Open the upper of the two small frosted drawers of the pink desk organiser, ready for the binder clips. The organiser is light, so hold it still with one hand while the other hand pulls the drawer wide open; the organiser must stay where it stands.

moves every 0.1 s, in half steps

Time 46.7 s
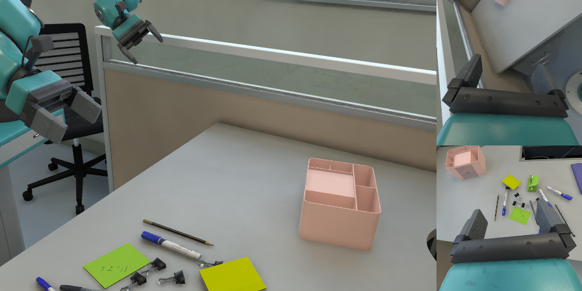C525 R443567414583550476473497404094 L446566561568550446428558463094

R500500500500500500460 L500500500500500500460
R509502503496496501460 L510502493499500503460
R521504508489488504464 L524504482497500503460
R543510516476474505500 L549508464496500508460
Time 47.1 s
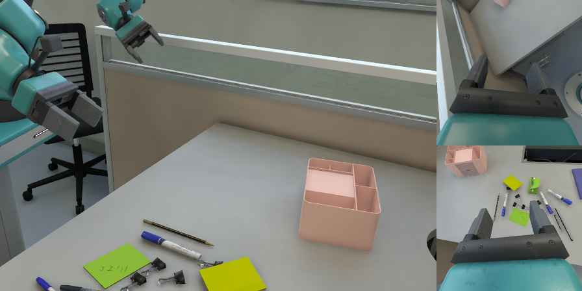C525 R447568415584550478480491402066 L450567559567550446427557462070

R562516523464460507500 L575512445493500513460
R576522529456454507500 L592516432491498513465
R581522531454450506500 L597518428491494513500
R583524533453448504500 L599520427492490515500
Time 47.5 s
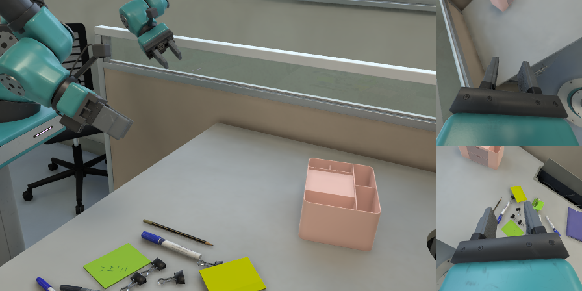C525 R463573422587549492515459410053 L470571544563554444423546457034

R581526531453450504500 L598520430492488515500
R581528531453450504500 L600522431491488513500
R581530531453450504500 L600524431493486513500
R579532532453450504500 L600524431493482513500
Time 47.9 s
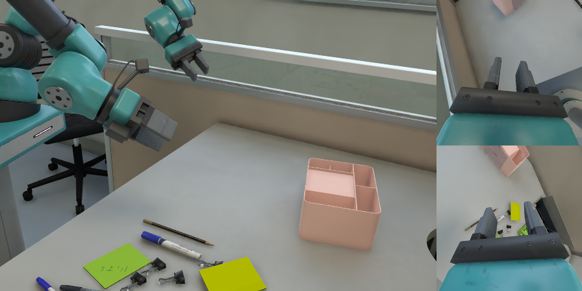C525 R481579429585552507546433441053 L491576528563558448423536447030

R579534532451448505500 L601526429493480513500
R580536530450446507500 L601528429493478511500
R578536530450446507500 L599526434493476511500
R578540530448446508500 L603528435493474511500
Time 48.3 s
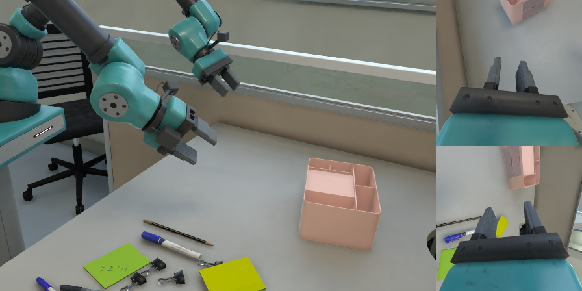C525 R498587436577561519563423492053 L512582513565561456430526433030

R578542528446446508500 L605530432491474511500
R578544528447446510500 L605532432490472509500
R577546526445448513500 L603530435490472507500
R577548524443448513500 L605532434489470505500
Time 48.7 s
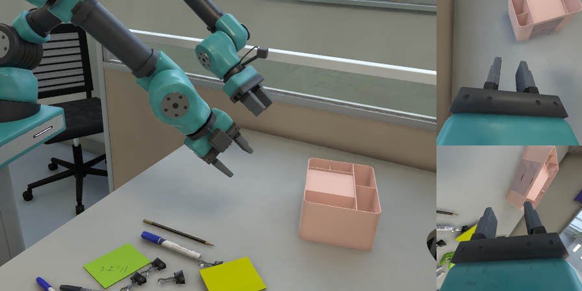C525 R515597442563575519561437548053 L534590498569564465443516419030

R579548524442450514500 L605534434489468504500
R578548522442452516500 L603534433486466502500
R575548521442456516500 L600534438485466500500
R566544517448464514500 L590532445485470498500
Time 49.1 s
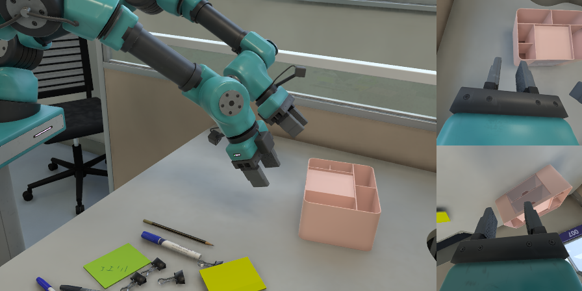C525 R531608447549587503541473587053 L555597483574562476464506407030

R557538514455472512500 L576528454486474496500
R541526510469480508500 L553518467488480495500
R523514506482490503500 L530510482492488496500
R511506501492496500500 L517504493
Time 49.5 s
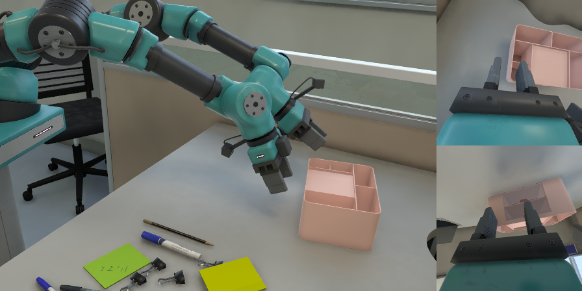C525 R539613449544589491530494595053 L565601477578559481476500403030

hold
hold
R500500500
R504504501 L507506496
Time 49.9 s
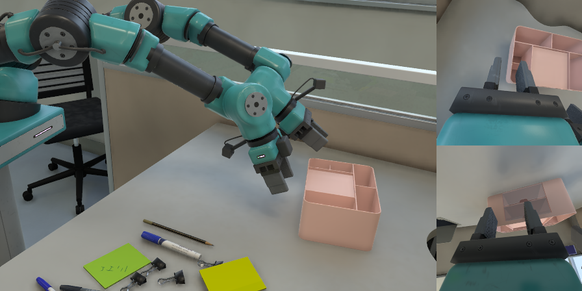C525 R539613449545589491530494595053 L566601477579559481476500403030

R510508499 L514514490
R516512499501498497500 L519526486
R520514498503498497500 L521530485
R524512495504500499500 L521538487
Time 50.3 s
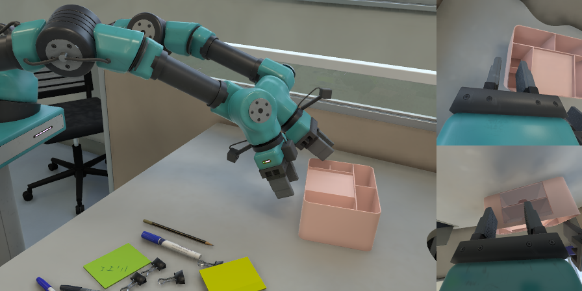C525 R543616449546589493529493595053 L569607473578559481476500403030

R521510493504500499500 L518534490497500499483
R515506495 L511528495
R508502498 L506516498
hold
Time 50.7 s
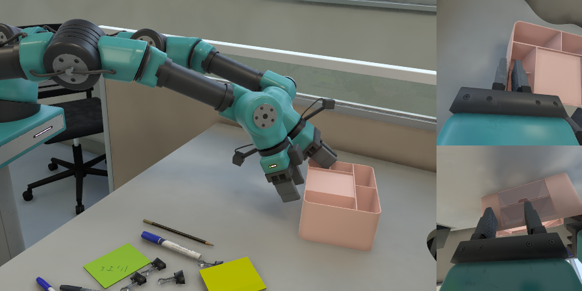C525 R546617448546589494529491595053 L572612472579559480476499403013

R502500499
L500500500500500500487
hold
hold
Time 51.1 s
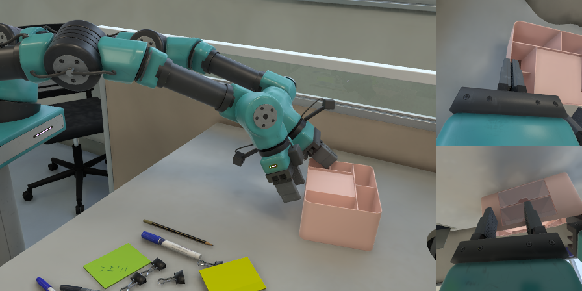C525 R546617448546588494529491595053 L572612472579558480476499403002

hold
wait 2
R505500496504500499500
R510500493
R507502487502500499500 L501500502
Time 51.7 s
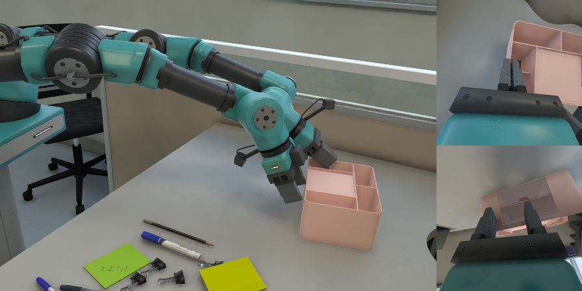C525 R547617447547588495529489595053 L572612472579558480476500403002

R500502487 L501500504
R495502491
R490502495500500500500
R487502498
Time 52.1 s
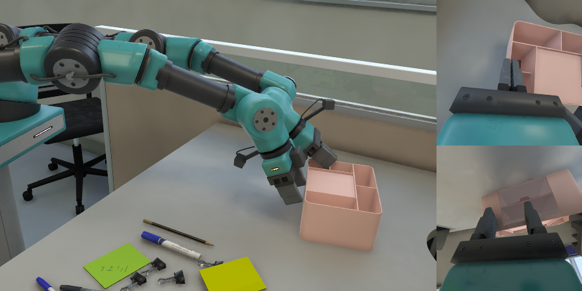C525 R546617446547588496528489595053 L571612472579558480476499403002

R487500498500498500500
R493498504500494500500 L502500506
R500496508500492500500 L501500504
R508496506500492500500 L503500501
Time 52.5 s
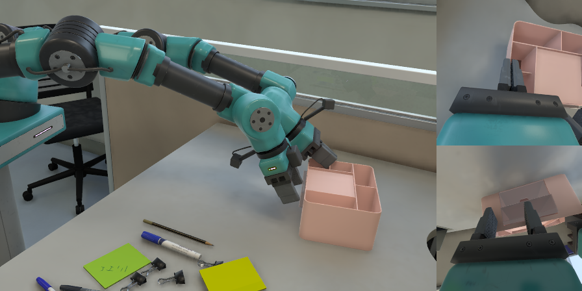C525 R545617447548588498524489596053 L572612473579558480476499403002

R513498500500492500500
hold
hold
hold
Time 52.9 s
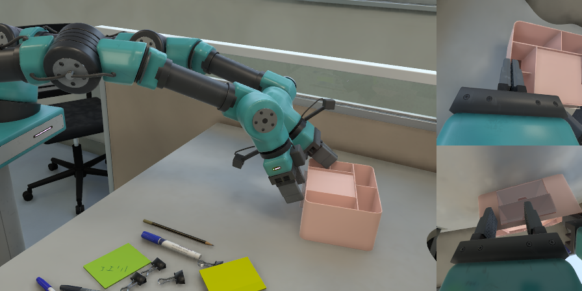C525 R547616447548588500521489597053 L572612472579558481476500403002

R501500502499500498486
hold
hold
hold
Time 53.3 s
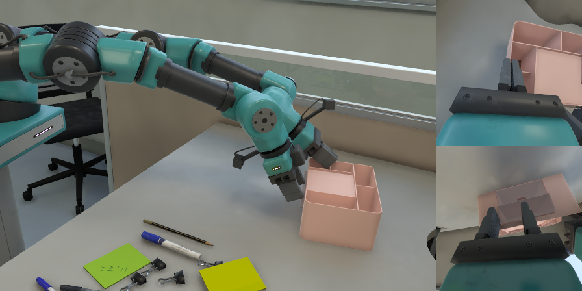C525 R547617447548588500521489597042 L572612472579559481476500403002

hold
R500500500501500502495
hold
R500500500500500500500
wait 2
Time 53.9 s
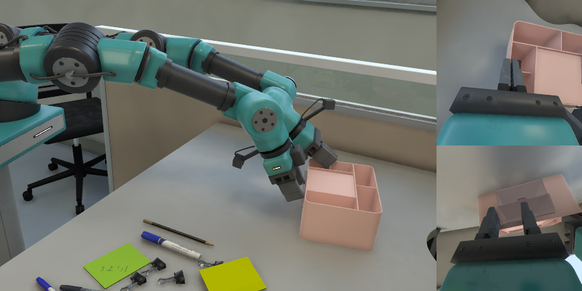C525 R547616447548588500521489597042 L572612472579558481476500403002

R494500500
R484500503
R469500508501500502500
R455500512
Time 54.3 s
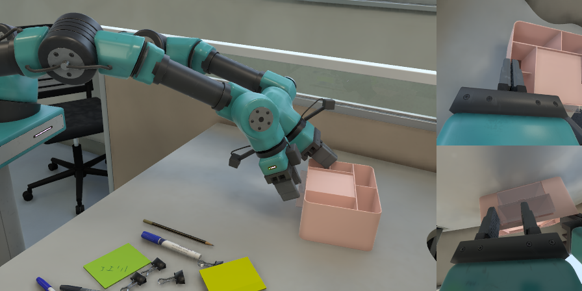C525 R543616448548588499521489597042 L572612472579559480476500403002

R447500512501498504500
R445500513
R450500513501498504500
R457500511502498506500
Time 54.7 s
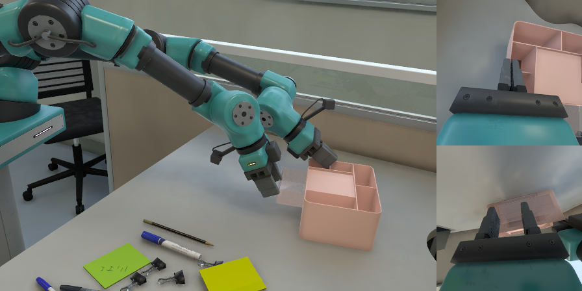C525 R533616451547588500521489597042 L572612472579559480476500403002

R469500508
R480500504
hold
hold
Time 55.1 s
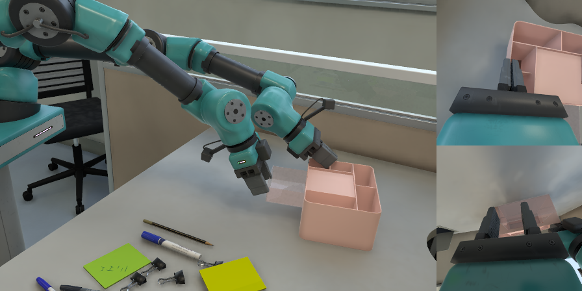C525 R528616452545589501520489597042 L572612472579559480476500403002

hold
R498500501500500500510 L500500500500498500516
hold
R500500500
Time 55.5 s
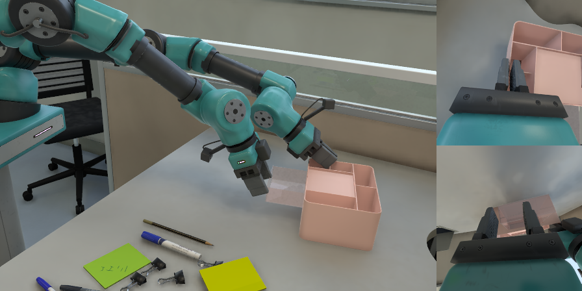C525 R528616452545589500521489597052 L572612472579559481477500403012

L500502500498500501500
hold
hold
R498498501 L500496500500500500512
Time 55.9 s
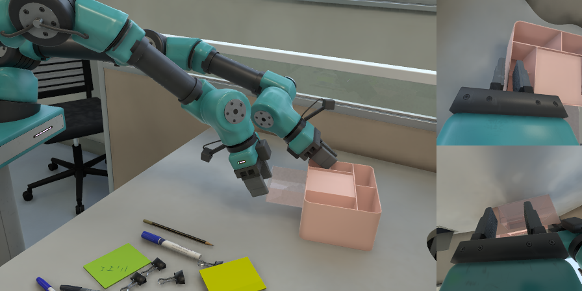C525 R528616452545589501520489597052 L572612472579559480477499403018

R492494502 L498488501
R482486503 L492474502
R470478503 L485458507
R458466500500500500537 L474446510500500500536
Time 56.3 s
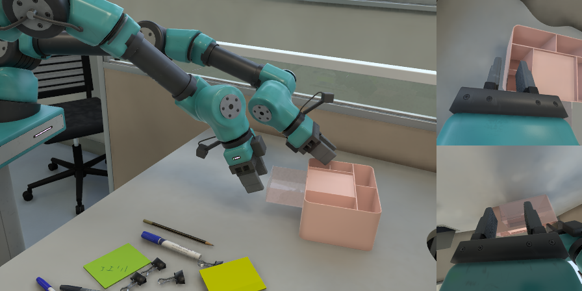C525 R524613452545589500520489597052 L570607473579558480477499403030

R451462496 L463444516
R446458489 L454448521
R443456484 L444452528
R451460484 L448464527
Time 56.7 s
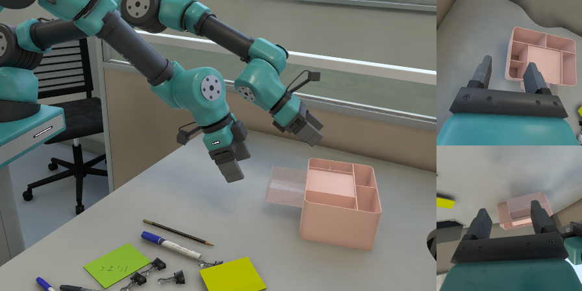C525 R515605451545589500520489597075 L562597477579558480477499403061

R463472488 L458476521
R479484492 L474490512
hold
hold
